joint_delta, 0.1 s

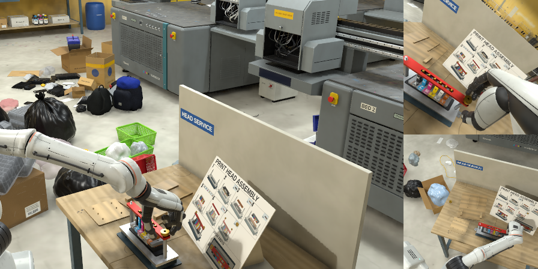R joints 27 1 105 18 57 -74, 592 -142 151, 2 1 -100, 96 27 2, 43, tips 22 37 177, 36 103 179, 9 100 179, -14 57 94, -30 56 84. Torso joints 364. Base. Camera 227 -1427 1055, 33 86 -39, 94 -35 3

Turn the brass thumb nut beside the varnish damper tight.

R484548443479498531494t500500500i497493499m500494498r500500500l500500500 B500500499
